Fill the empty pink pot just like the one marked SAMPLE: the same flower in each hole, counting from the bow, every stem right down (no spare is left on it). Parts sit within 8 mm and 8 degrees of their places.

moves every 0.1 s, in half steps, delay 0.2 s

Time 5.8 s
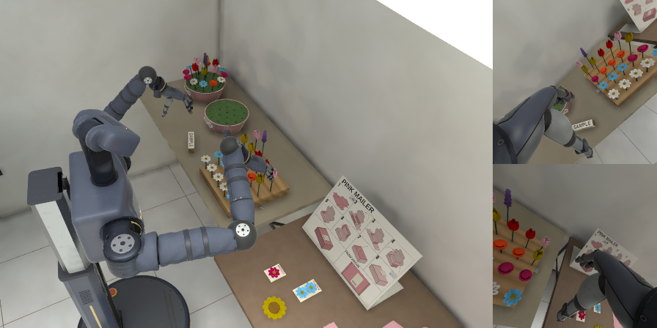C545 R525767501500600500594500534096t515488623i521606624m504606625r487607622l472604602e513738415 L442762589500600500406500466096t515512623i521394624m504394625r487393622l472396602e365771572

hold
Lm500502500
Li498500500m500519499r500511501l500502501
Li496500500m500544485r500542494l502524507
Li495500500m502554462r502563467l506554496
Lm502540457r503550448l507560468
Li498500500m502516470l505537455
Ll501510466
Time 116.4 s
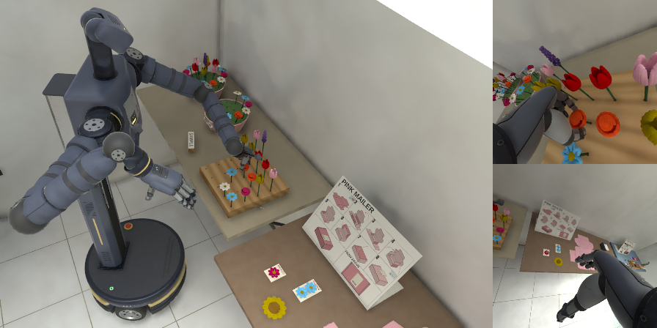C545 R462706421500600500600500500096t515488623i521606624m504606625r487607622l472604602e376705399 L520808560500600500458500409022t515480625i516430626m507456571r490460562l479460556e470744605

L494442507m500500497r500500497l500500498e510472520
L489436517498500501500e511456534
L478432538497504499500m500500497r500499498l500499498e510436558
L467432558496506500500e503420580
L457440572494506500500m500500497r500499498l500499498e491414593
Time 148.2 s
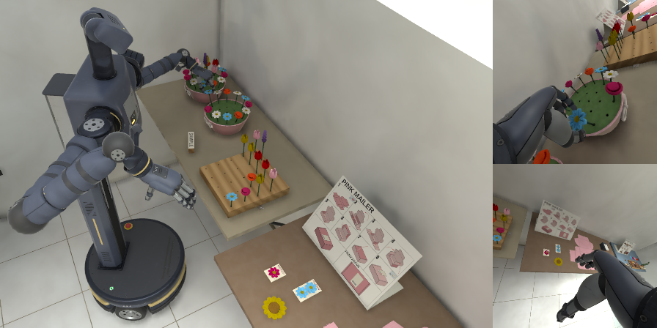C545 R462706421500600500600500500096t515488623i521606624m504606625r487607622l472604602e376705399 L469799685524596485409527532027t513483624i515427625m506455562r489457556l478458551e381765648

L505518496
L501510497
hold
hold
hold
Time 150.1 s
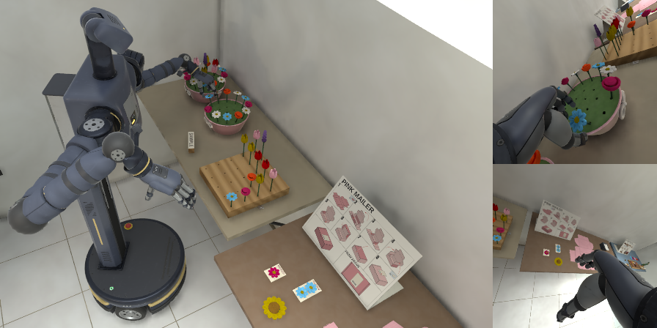C545 R462706421500600500600500500096t515488623i521606624m504606625r487607622l472604602e376705399 L470804684524596486409527532038t515490624i515417626m506456573r490459562l478461557e382766647

L495470498r500500502
L503466469500502500500
L512466437500506500500r500500501
L523472416503514501500r500501501
L529478403505520502500
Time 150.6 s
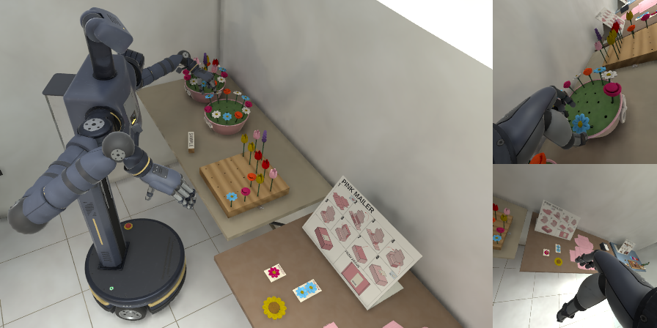C545 R462706421500600500600500500096t515488623i521606624m504606625r487607622l472604602e376705399 L470797680524596486410527534038t515490624i515417626m506456574r490459565l478461559e379766646

L531484398505524502500
L533488397503524503500r500500501
L534488399503524503500
L532488400505524502500
L531490398504524500500
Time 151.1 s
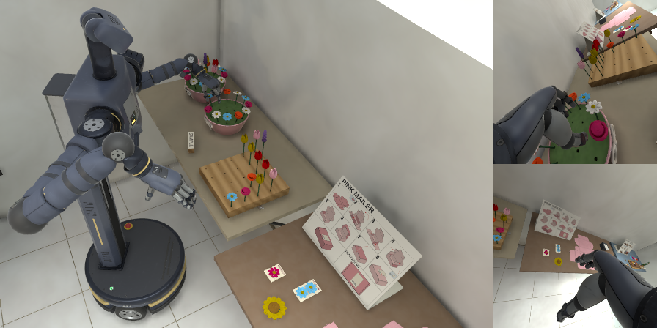C545 R462706421500600500600500500096t515488623i521606624m504606625r487607622l472604602e376705399 L479792652518597486418523552038t515489624i515417626m506456574r490460566l478461559e382768646

L533492397504522500500
L534492399505522502500
L534492399503524503500
L533494397503524501500
L531496398504524500500
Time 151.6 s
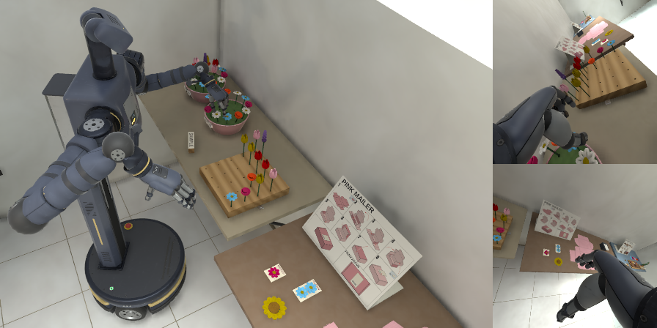C545 R462706421500600500600500500096t515488623i521606624m504606625r487607622l472604602e376705399 L488789624513598488431518571038t515489624i515417626m506456574r490460566l479461559e394768647

L531496398504524500500
L533496397503522503500
L533498397503522503500
L536500398504524500500e582514451
L534502399504524500500e581514443
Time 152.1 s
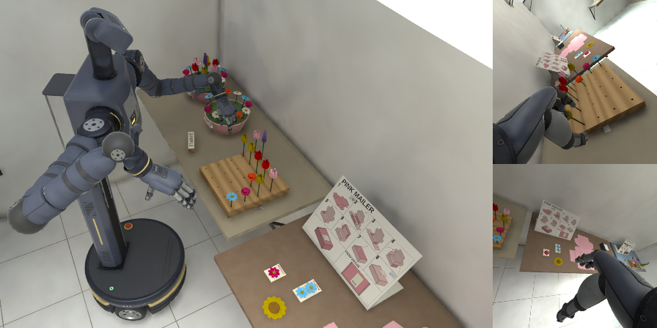C545 R462706421500600500600500500096t515488623i521606624m504606625r487607622l472604602e376705399 L497788595508599490449513585038t515489624i515417626m506456574r490460566l479461559e415770642

L533502397505522502500e578506440
L533502397505522502500e576500436
L533504397504524500500
L531506398504524500500
L531508398504522500500
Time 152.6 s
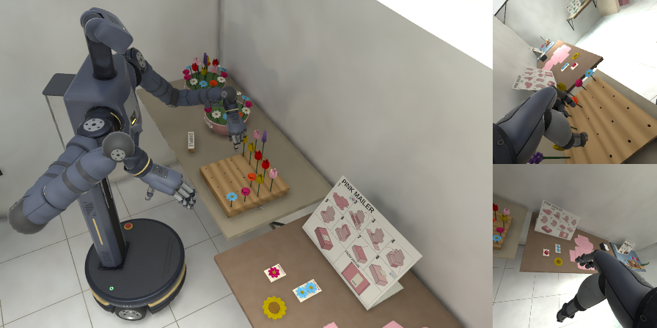C545 R462706421500600500600500500096t515488623i521606624m504606625r487607622l472604602e376705399 L507789567504600494469507595038t515489624i515417626m506456574r490460566l479461559e437771624

L533512397503522503500
L533516397503524503500e562470427
L533524402504522500500e560462432
L529532409504520500500
L522544429502514499500
